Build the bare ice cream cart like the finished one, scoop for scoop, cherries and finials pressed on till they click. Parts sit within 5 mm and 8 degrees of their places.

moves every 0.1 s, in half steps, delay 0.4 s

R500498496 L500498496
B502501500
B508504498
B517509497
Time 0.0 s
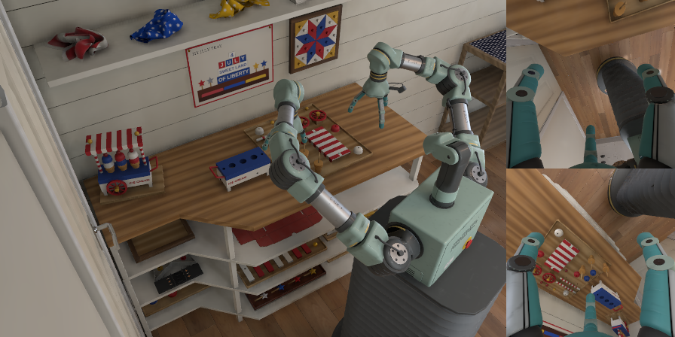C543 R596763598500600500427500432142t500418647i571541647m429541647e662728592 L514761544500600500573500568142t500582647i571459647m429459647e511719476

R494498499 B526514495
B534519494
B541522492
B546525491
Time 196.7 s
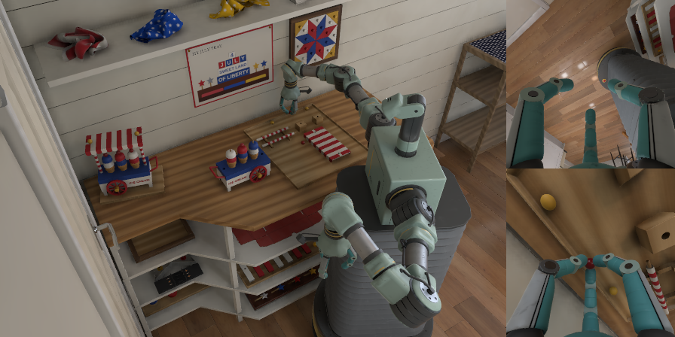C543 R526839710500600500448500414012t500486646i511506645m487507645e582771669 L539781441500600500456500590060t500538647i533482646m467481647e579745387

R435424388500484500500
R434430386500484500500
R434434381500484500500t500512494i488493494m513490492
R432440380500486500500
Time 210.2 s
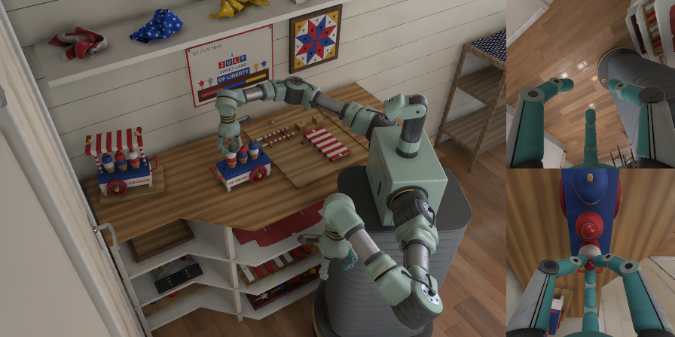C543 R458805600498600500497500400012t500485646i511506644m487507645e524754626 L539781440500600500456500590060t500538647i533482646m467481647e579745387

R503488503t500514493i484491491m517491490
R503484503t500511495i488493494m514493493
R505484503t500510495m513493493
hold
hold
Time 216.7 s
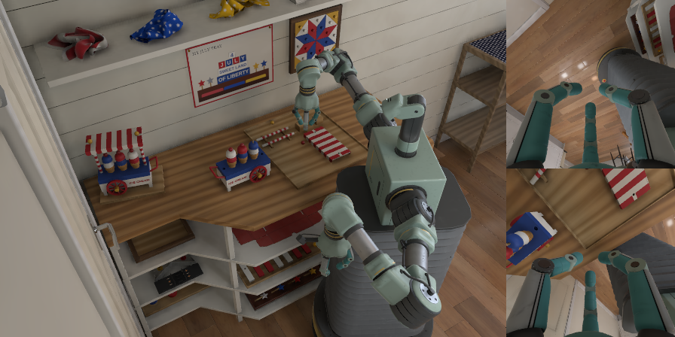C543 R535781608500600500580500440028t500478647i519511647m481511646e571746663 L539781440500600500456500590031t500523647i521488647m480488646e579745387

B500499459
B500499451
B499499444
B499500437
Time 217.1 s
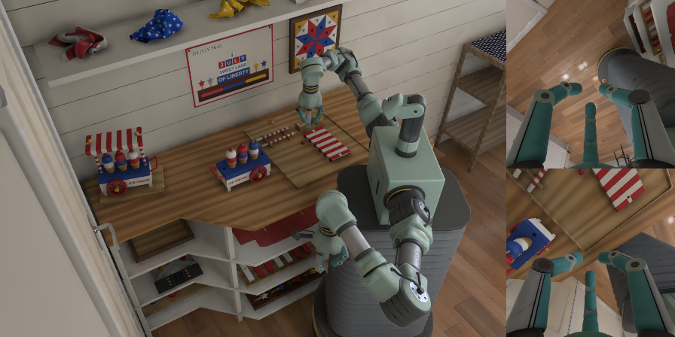C543 R539781612500600500577500436028t500478647i519511647m481511646e577746665 L534781444500600500461500592031t500523647i521488647m480488646e573745389

B499500431
B500500426
B500499422
B500499418
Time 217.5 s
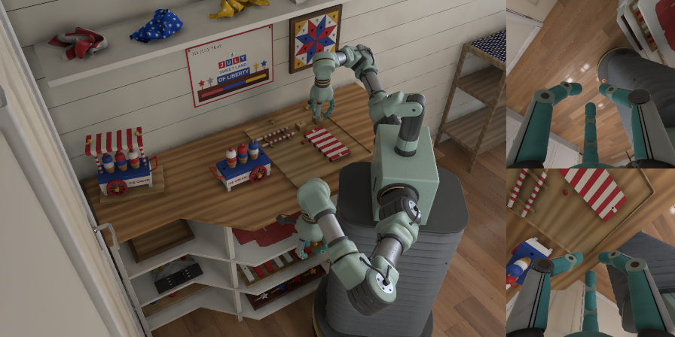C543 R552782622500600500567500426028t500478647i519511647m481511646e596746668 L523781457500600500474500597031t500523647i521488647m480488646e555745395

R502498501 B499499415
B499499414
B500499413
B500500413
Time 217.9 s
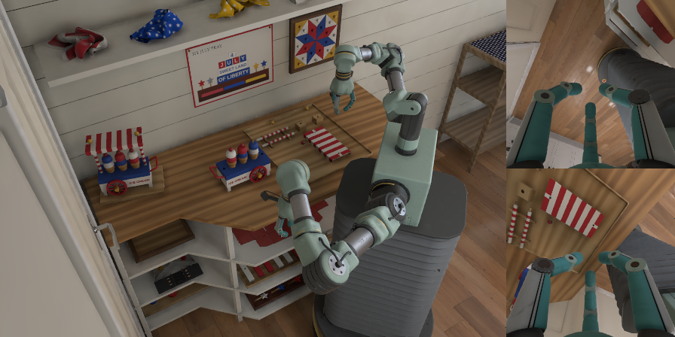C543 R574781632500600500549500413028t500478647i519511647m481511646e626746669 L511781477500600500496500600031t500523647i521488647m480488646e530745410

B499500413
B499499415
B500499417
B500499421
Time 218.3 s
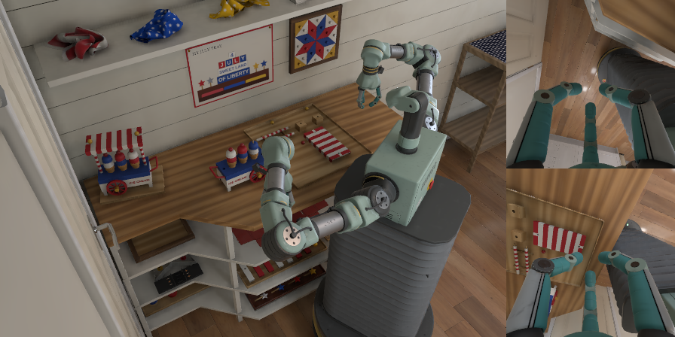C543 R602781639500600500527500404028t500478647i519511647m481511646e660746662 L503781505500600500520500598031t500523647i521488647m480488646e504745434

B500500425
B499500430
B499500436
B500499442
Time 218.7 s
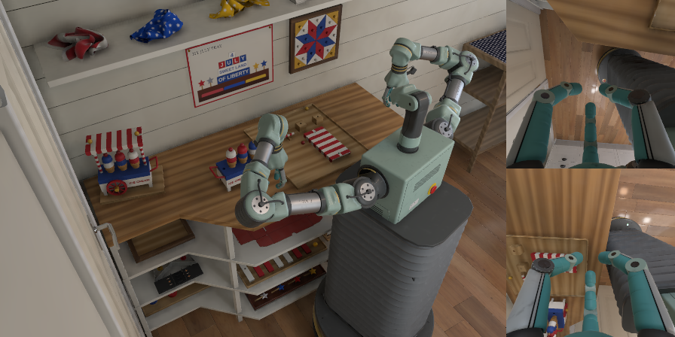C543 R630781639500600500503500400028t500478647i519511647m481511646e692746647 L501781532500600500543500590031t500523647i521488647m480488646e485745464

B500499449
B500499457
B500500465
B500500473
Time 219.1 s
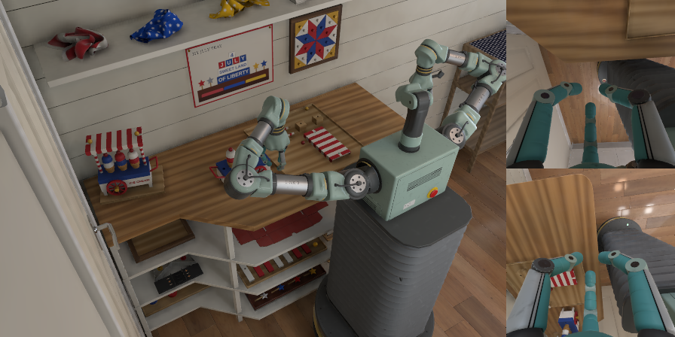C543 R652781633500600500483500401028t500478647i519511647m481511646e715746628 L504781554500600500560500580031t500523647i521488647m480488646e476745491

B500500481
B500500491
hold
hold
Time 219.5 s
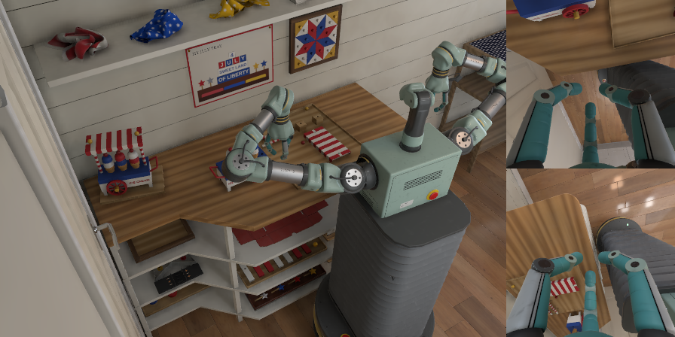C543 R664781628500600500471500404028t500478647i519511647m481511646e728746614 L509781567500600500569500572031t500523647i521488647m480488646e472745509

L509498524500494500500
L520502553500488500500
L531512589500480500500
L541528616500474500500
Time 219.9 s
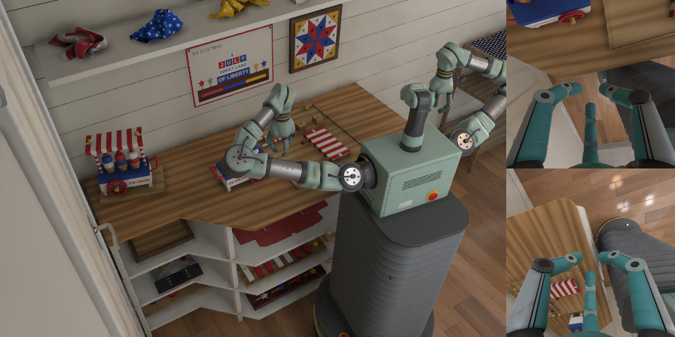C543 R667781627500600500469500405028t500478647i519511647m481511646e731746610 L509781569500600500571500571031t500523647i521488647m480488646e472745514

L546540629500472500500
L550548635500470500500
L550554635502470501500
L548558635503468499500
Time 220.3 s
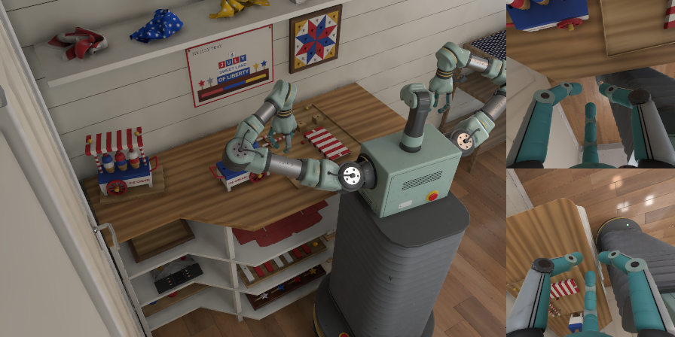C543 R666781627500600500469500405028t500478647i519511647m481511646e730746610 L512782577500600500566500575031t500523647i521488647m480488646e472743520

L548562635503468499500
L546566634503468499500
L545570631502470501500
L545572631502470501500
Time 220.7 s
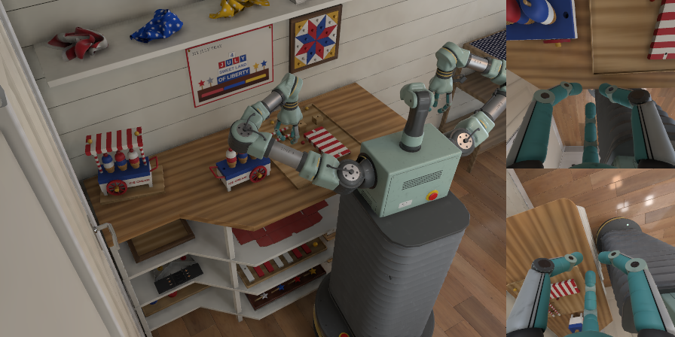C543 R667781627500600500469500405028t500478647i519511647m481511646e730746610 L519790598500600499553501585031t500523647i521488647m480488646e476741541

L544576628502470501500
L543578626502470501500
L543584621502470501500
L540588618502470501500
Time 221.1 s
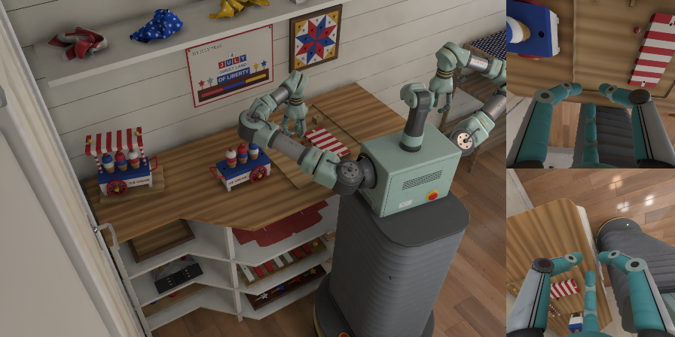C543 R667781627500600500469500405028t500478647i519511647m481511646e730746610 L526800619500600499539501592031t500523647i521488647m480488646e483745561

L538596612503472499500
L534600604503472499500
L528602583503476499500
L522596563502480501500
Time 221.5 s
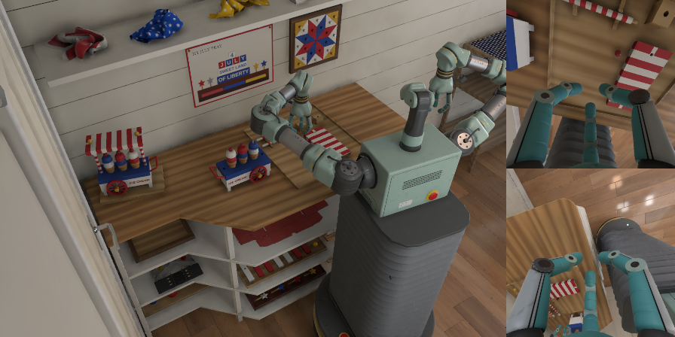C543 R667781627500600500469500405028t500478647i519511647m481511646e731746610 L533812639500600499523501597031t500523647i521488647m480488646e493752578

L513580539502484501500
L508560521
L501536507
L499516502
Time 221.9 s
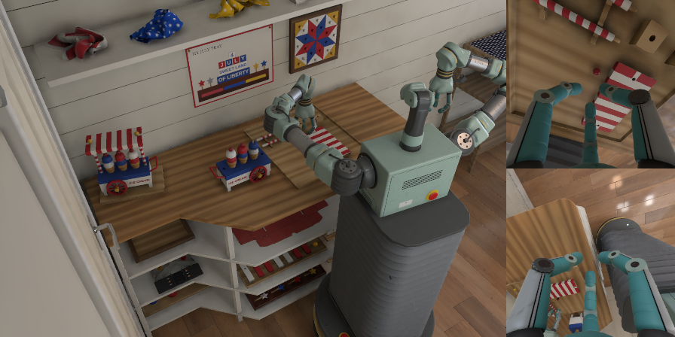C543 R667782627500600500469500405028t500478647i519511647m481511646e731746610 L539828655500600499509501600031t500523647i521488647m480488646e505762591

hold
hold
hold
hold
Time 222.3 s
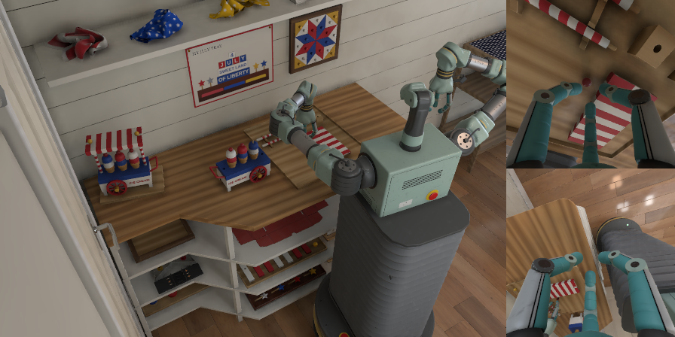C543 R667781627500600500469500405028t500478647i519511647m481511646e731746610 L540837659500600500504500600031t500523647i521488647m480488646e510770595

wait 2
L494504493
L491510491500498500500
L487516490
L488518492
L492526494
L495532496
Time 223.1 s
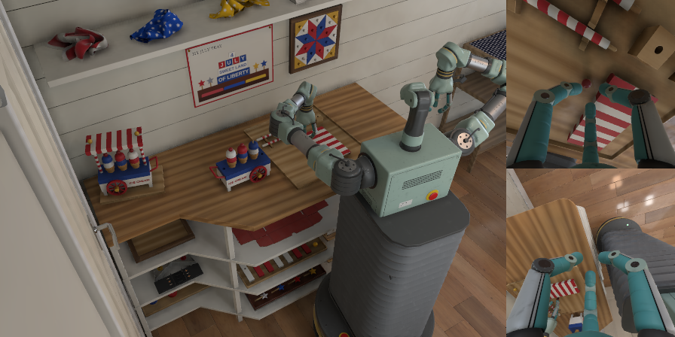C543 R667781627500600500469500405028t500478647i519511647m481511646e731746610 L540838659500600500504500600031t500523647i521488647m480488646e510770595

L497530497
L499524497
L499514497
hold
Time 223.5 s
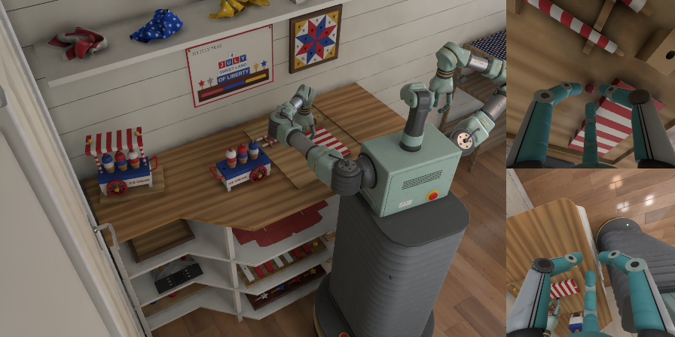C543 R667781627500600500469500405028t500478647i519511647m481511646e731746610 L538841658500600500503500600031t500523647i521488647m480488646e509772594

hold
Lt500496500i496502500m503502500
Lt500488500i489506500m510506500
hold
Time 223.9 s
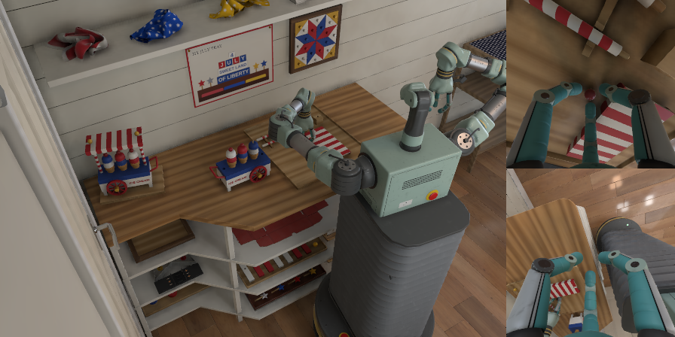C543 R667781627500600500469500405028t500478647i519511647m481511646e731746610 L538846658500600500503500600031t500523647i521488647m480488646e510775594

Lt500496498i494503497m504503498
Lt500493496i490506494m509506495
Lt500488493i484509490m515509490
Lm516508491
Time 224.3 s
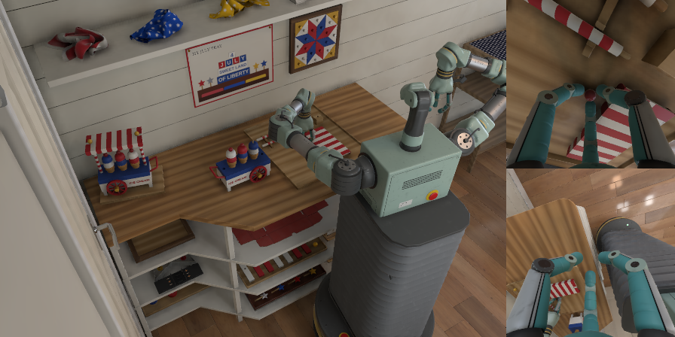C543 R667781627500600500469500405028t500478647i519511647m481511646e731746610 L538846658500600500503500600018t500516647i515491647m485491647e510775594

hold
hold
L500474496
L498450495500498500500
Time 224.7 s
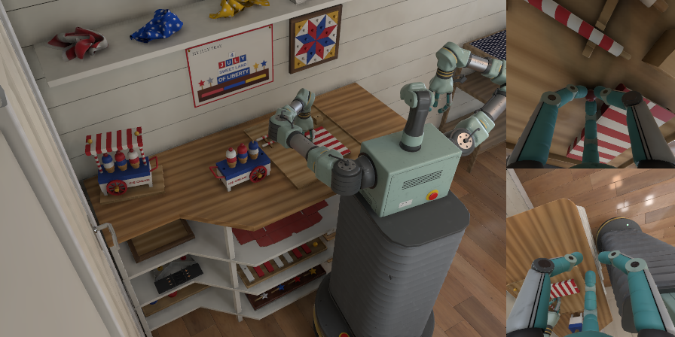C543 R667781627500600500469500405028t500478647i519511647m481511646e731746610 L538846658500600500503500600013t500514646i513493646m487493646e510775594

L490416489500492500500
L476392480501486498500
L457382465501480498500
L439382450501478498500
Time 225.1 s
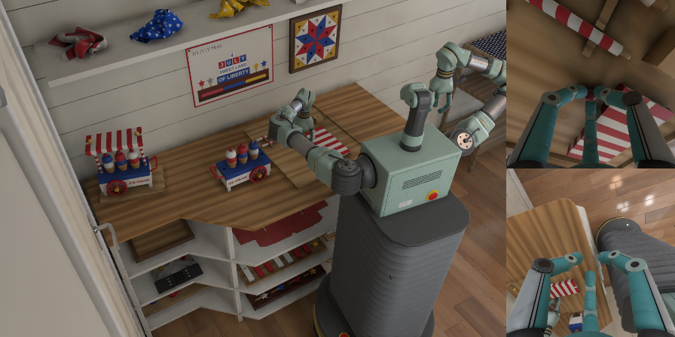C543 R667781627500600500469500405028t500478647i519511647m481511646e731746610 L538845658500600500503500600013t500514646i513493646m487492646e509775594

L423392438500476500500
L414400429500476500500
L405410423498476499500
L401418419498476499500
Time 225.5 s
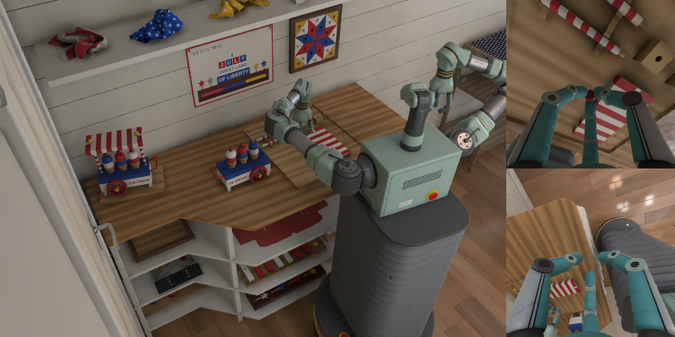C543 R667781627500600500469500405028t500478647i519511647m481511646e731746610 L534830655500600500496500600013t500514646i513493646m487492646e506767591

L398426415498476499500
L394432414500474500500
L393438413500474500500
L391444412500474500500
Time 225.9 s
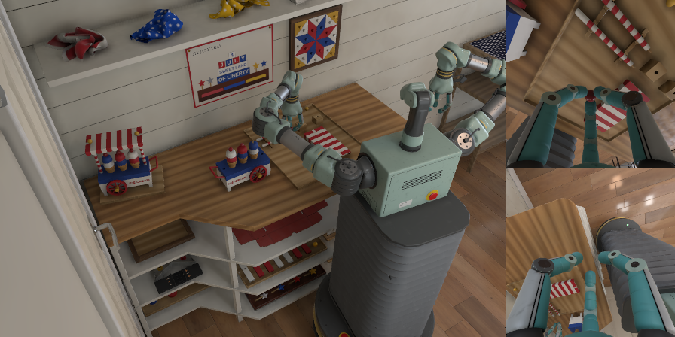C543 R667781627500600500469500405028t500478647i519511647m481511646e731746610 L521815645500600500483500599013t500514646i513493646m487492646e495757581

L391448412500476500500
L393454413498476499500
L403462420498478499500
L415472430500482500500i486509492m515509491
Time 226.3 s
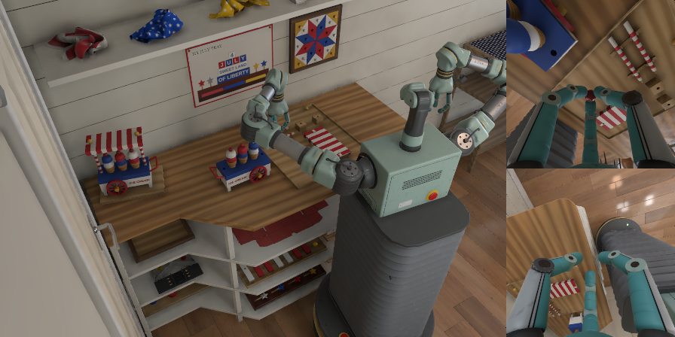C543 R667781627500600500469500405028t500478647i519511647m481511646e731746610 L505805632500600501470500595013t500514646i513493646m487492646e485751566

L435484446499486502500
L453492459499490502500
hold
L486498487
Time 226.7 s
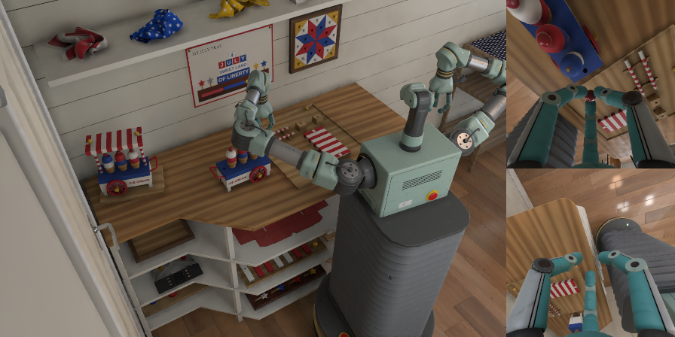C543 R667781627500600500469500405028t500478647i519511647m481511646e731746610 L489798620501600500458500591013t500514646i513493646m487492646e478748552

hold
hold
hold
hold
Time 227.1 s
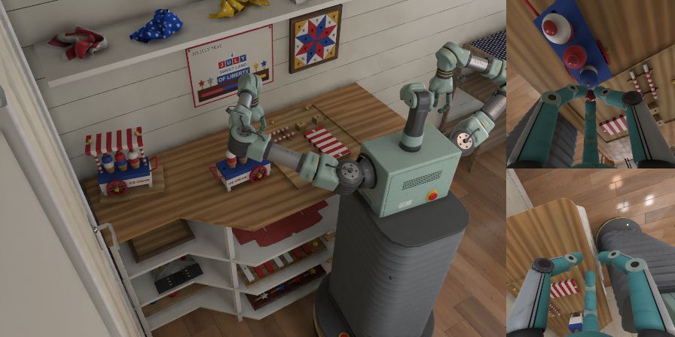C543 R666781627500600500469500405028t500478647i519511647m481511646e731746610 L482797614500600500453500589013t500514646i513493646m487493646e475748544

hold
hold
hold
hold
hold
L503498499
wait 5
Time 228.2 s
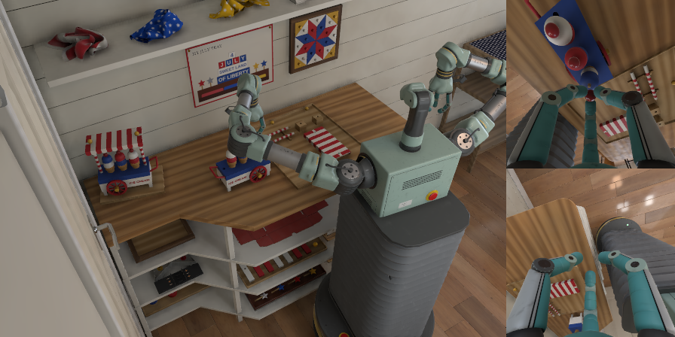C543 R667781627500600500469500405028t500478647i519511647m481511646e731746610 L481797614500600500453500588013t500514646i513493646m487493646e475748544

hold
Lm514510491
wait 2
L500502496
L501508494
L499514493
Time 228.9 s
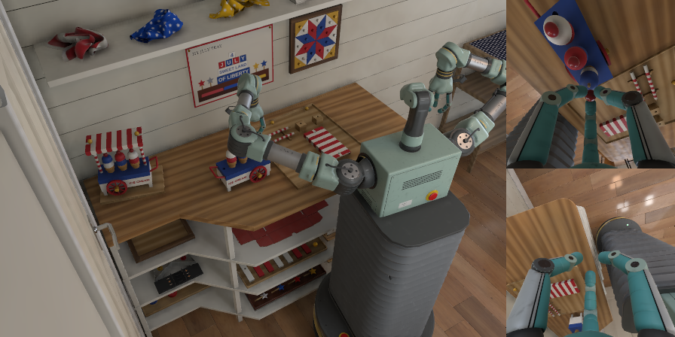C543 R667781627500600500469500405028t500478647i519511647m481511646e731746610 L481797614500600500453500588013t500514646i513493646m487493646e475748544

L501516494
L500518496
L502516496
L501516498
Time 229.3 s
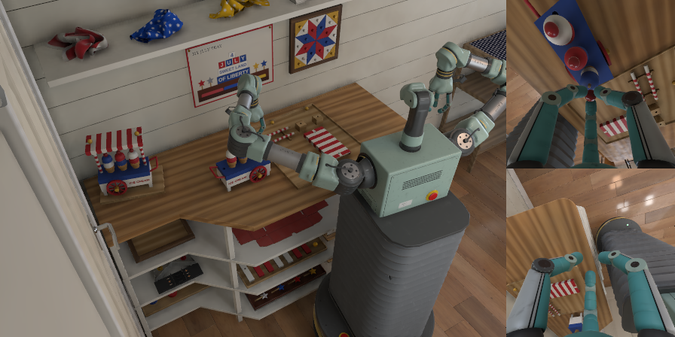C543 R667781627500600500469500405028t500478647i519511647m481511646e731746610 L481798614500600500453500588013t500514646i513493646m487493646e475748544

L501516498
L501514498
L501512498
hold
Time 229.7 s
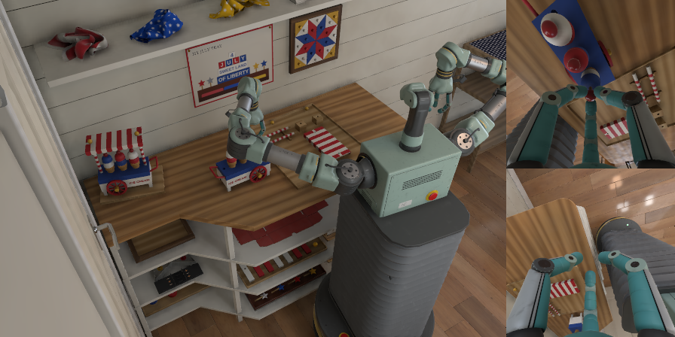C543 R667781627500600500469500405028t500478647i519511647m481511646e731746610 L481801613500600500453500588013t500514646i513493646m487493646e474750543

hold
L501500498
hold
hold
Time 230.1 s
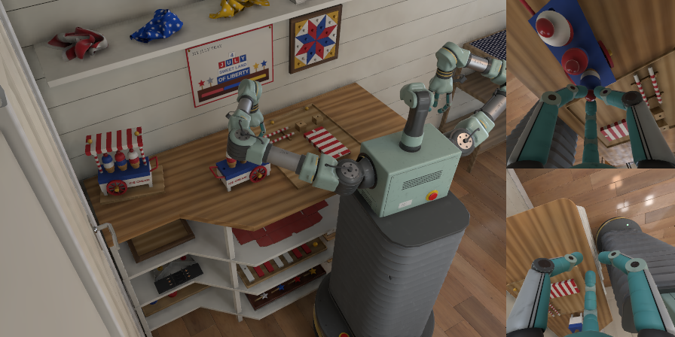C543 R667781627500600500469500405028t500478647i519511647m481511646e731746610 L481803613500600500453500588013t500514646i513493646m487493646e474751543

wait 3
L500502496t500481489i479513485m523513484
L500508496t500475484i471517477m530517476
L501514498i471518477
L501516498
L501522498m529518476
L499526497
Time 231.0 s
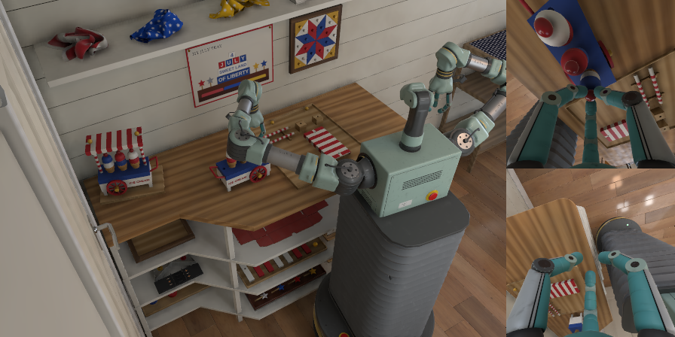C543 R667781627500600500469500405028t500478647i519511647m481511646e731746610 L481804613500600500453500588013t500514646i513493646m487493645e474751543

L499528497
L497532497i469517475
hold
hold
